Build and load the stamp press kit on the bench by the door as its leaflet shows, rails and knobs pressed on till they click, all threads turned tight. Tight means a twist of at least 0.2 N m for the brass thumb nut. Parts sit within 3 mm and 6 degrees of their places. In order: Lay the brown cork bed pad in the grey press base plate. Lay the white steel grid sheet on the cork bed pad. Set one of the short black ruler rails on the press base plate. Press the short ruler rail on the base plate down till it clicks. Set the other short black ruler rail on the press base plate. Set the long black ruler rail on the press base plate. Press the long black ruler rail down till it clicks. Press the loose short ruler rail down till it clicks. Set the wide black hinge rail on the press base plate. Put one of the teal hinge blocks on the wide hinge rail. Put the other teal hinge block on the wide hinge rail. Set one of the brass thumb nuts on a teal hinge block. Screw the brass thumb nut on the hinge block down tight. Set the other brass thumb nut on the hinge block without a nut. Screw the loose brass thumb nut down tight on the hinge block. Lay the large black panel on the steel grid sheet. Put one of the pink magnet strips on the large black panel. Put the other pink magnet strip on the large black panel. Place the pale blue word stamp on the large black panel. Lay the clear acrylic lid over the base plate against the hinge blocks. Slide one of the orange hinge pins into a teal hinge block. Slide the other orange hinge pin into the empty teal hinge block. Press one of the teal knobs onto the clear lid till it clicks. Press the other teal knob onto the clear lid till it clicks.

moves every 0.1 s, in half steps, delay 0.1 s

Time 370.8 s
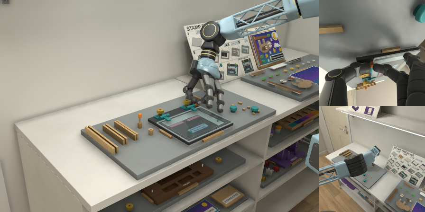C524 R540629544478584450563473428004t500485658i530595676m500512661r470595676e651527532

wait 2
Rt500504498m500493497
Rt500501499m500498499
Rt500499500m500501500
hold
Rt500499500m500502500
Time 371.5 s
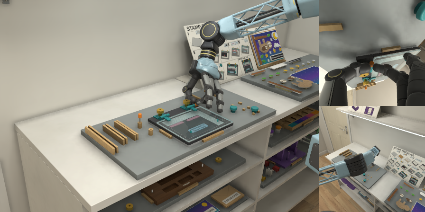C524 R539629543478584450564473428004t500484657i530595676m500512661r470595676e651526532

Rt500498500m500502500
Rt500496500i500508496m500505500r500509496
Rt500497500i500519490r500517491
Ri500520489m500503499r500517490
Ri500519488r500516489
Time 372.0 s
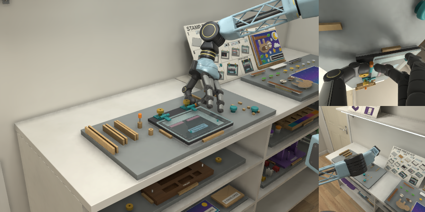C524 R539629543478583450564473428012t500481657i530602672m500516661r470602673e651527532

R500498500i500512490r500514489
R500488500i500509493r500512491
R500480502
R500476502i500503497r500504497
R500480502i500501499
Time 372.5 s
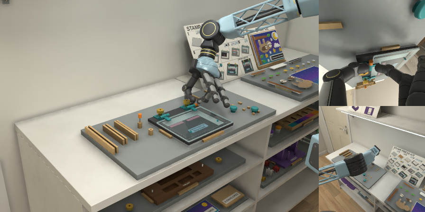C524 R539627543478584450564473428013t500481657i530623658m500517660r470624658e651525532

R500488500
hold
hold
R498492498500502500500
R495484495503508496500
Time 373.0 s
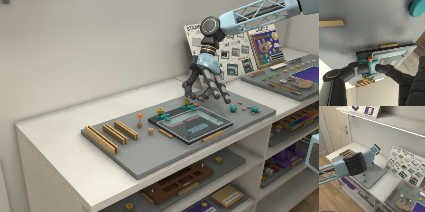C524 R539625543478583450563473427013t500481657i530625657m500517660r470625657e651524531

R484476488508520487500
R473474479513532478500
R459478467516546470500
R453482464519556461500
R447488463519558459500
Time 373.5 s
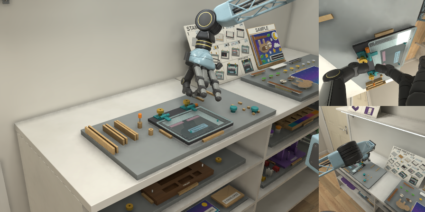C524 R533620539481591463537472412013t500481657i530624657m500517660r470625657e645510526

R447492465515556458500
R451496466511554458500
R451496468506554457500
R448498468502556455500
R443500467496560454500
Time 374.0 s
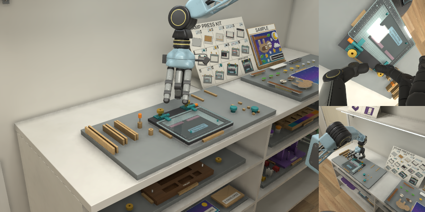C524 R522618531499597476487476404013t500481657i530624657m500518660r470625657e616494511

R439502464490566451500
R437502462481570448500
R435504462473572449500
R437506464466572454500
R439506464460572459500
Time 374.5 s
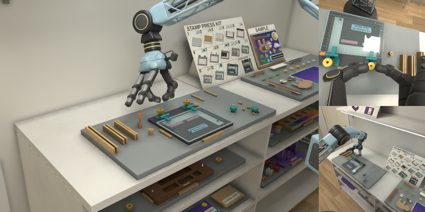C524 R506618521521587455424486436013t500481657i530624657m500518660r470625657e588509504

R443506463455572465500
R445508465452570472500
R454510472455564480500
R465510476462552487500
R476510483473538491500
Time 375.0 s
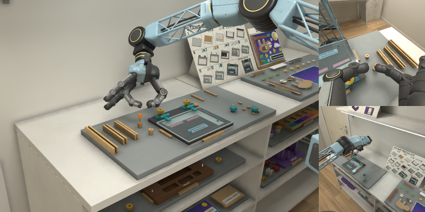C524 R491619511504560420400496492013t500481657i530624657m500518660r470625657e579535509

R487508490483522496500
R494506499492512499500
hold
hold
hold
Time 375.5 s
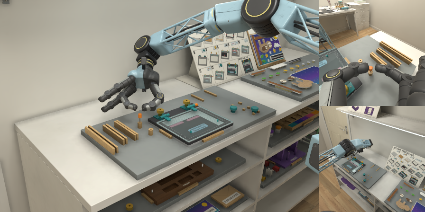C524 R488620509494551414400499507013t500481657i530624657m500518660r470625657e583540512

hold
R502500500
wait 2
R500500500
hold
R500506500
R502512500
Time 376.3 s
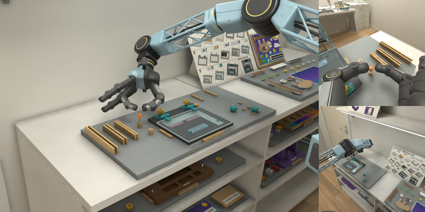C524 R489620509494551414400499507013t500481657i530624657m500518660r470625657e583540513

R502520500
R502524500500498500500
R502522500
R500514500
hold
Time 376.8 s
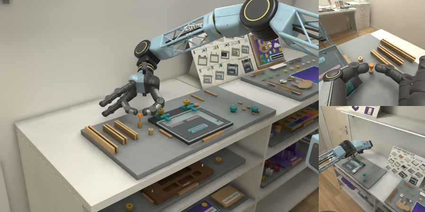C524 R489625509495551414400499506013t500481657i530624657m500518660r470625657e582543513

R500502500
hold
hold
hold
R502498502t500503500m500497500
Rt500505500m500495500
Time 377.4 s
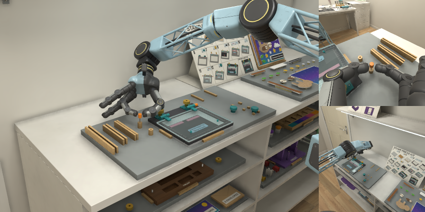C524 R489626509495551414400499506013t500481657i530624657m500518660r470625657e582544513

hold
R500498500t500504500m500495500
Rt500503500m500495500
Rt500499500m500499499
Rt500501499i500498502m500496497r500499501
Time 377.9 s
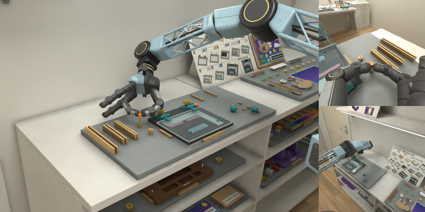C524 R489626509495551414400499506004t500485658i530624657m500513661r470625657e582543513

Rt500503497i500493506m500493495r500495505
Rt500505497m500491495r500491508
Ri500492506r500491507
Rt500506497i500492506r500492506
Ri500492506r500492506
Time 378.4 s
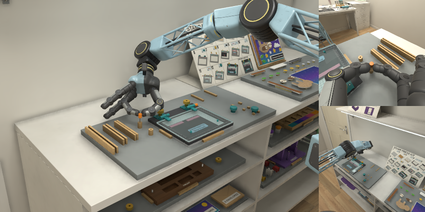C524 R489626509495551414400499506004t500484658i530618663m500512660r470617663e582543513

Ri500492505r500492505
Ri500492505r500492505
Ri500492505r500494504
Ri500492505r500493504
Ri500492505
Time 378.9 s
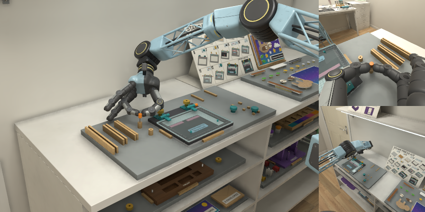C524 R489626509495551414400499506004t500484658i530607670m500512660r470606671e582543513

R502496500t500506496i500494503r500497501
R502490500r500497501
R500478500r500497501
R500470500502502500500i500498501r500495502
R502464500512508498500
